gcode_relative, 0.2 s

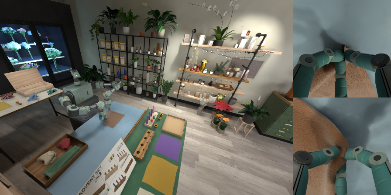R 463 -76 40, 4 0 -100, -100 -3 -4, 6, tips 0 -13 145, 7 6 143, -10 3 144. L 371 130 53, 3 0 -100, -13 99 -1, 1, tips 0 12 145, 7 -2 143, -3 -5 142. Base. Camera 1324 -837 1039, -31 80 -51, 91 40 6

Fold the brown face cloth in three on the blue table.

T1 G91 G1 X-0.9 Y-0.9 Z-0.3 A0.2 B0.5 C-0.5 S2.7
T1 M100 (thumb) 0.0 -14.7 6.1
T1 M100 (index) 16.7 9.8 9.4
T1 M100 (middle) -16.5 9.7 9.3
T2 G91 G1 X-1.5 Y0.3 Z0.6 A0.4 B-0.1 C0.0 S1.3
T2 M100 (thumb) 0.0 16.0 6.5
T2 M100 (index) 17.6 -10.6 9.4
T2 M100 (middle) -19.2 -10.4 10.3
